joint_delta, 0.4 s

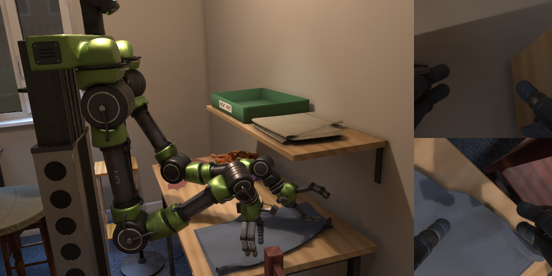R joints 6 -3 124 24 -97 123, 461 -245 66, 4 -21 -98, -56 -82 15, 70, tips 0 -44 145, 12 43 146, -12 43 146. L joints -27 24 78 10 -64 -7, 713 -147 116, 79 -57 -20, -21 5 -98, 70, tips 0 44 146, 12 -42 146, -12 -43 147. Torso joints 548. Base. Camera 233 -1149 670, 11 96 -27, 99 -13 -6

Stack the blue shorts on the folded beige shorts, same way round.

R493507491496522536501t500500500i500500500m500500500 L501478542456481386501t500500500i500500500m500500500 B500500500
